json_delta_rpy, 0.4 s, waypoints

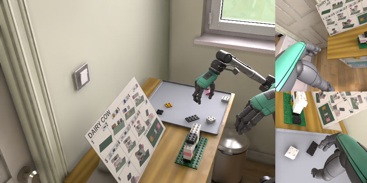R 380 -406 99, 2 1 -100, 88 47 3, 57, tips 15 11 124, 23 83 125, 6 83 125, -10 41 66, -21 39 60. L 349 95 346, 0 0 -100, -100 0 0, 96, tips 15 12 123, 21 -106 124, 4 -106 125, -13 -107 122, -28 -104 102. Base. Camera 691 751 909, 1 -84 -54, -100 2 -5

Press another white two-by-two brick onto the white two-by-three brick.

{"right": {"position": {"x": -125.3, "y": -98.8, "z": -35.2}, "rotation": {"roll": -1.2, "pitch": 1.0, "yaw": 28.6}, "thumb": {"thumb_x": 0.1, "thumb_y": 0.1, "thumb_z": 0.0}, "index": {"index_x": -0.1, "index_y": -0.7, "index_z": -0.1}, "ring": {"ring_x": 0.0, "ring_y": 0.0, "ring_z": 0.2}, "little": {"little_x": -0.4, "little_y": 0.0, "little_z": 0.0}}, "left": {"position": {"x": 0.2, "y": 0.1, "z": 0.0}}, "base": {"forward": 0.1, "left": 0.0, "turn_left": 0.0}}
